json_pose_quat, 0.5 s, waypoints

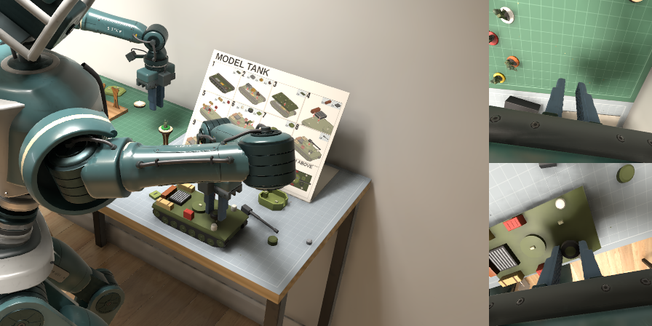R 363 -129 78, 3 -1 -100, 36 -93 2, 27. L 418 378 92, -1 0 -100, 92 38 -1, 18. Base. Camera -118 -1010 888, 44 71 -56, 87 -48 7
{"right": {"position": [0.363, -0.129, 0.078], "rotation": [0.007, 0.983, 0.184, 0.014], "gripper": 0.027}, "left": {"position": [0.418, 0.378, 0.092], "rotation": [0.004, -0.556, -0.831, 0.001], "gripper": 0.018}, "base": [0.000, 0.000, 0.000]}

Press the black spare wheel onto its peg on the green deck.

{"right": {"position": [0.364, -0.128, 0.063], "rotation": [0.002, 0.983, 0.181, 0.007], "gripper": 0.021}, "left": {"position": [0.418, 0.377, 0.092]}}
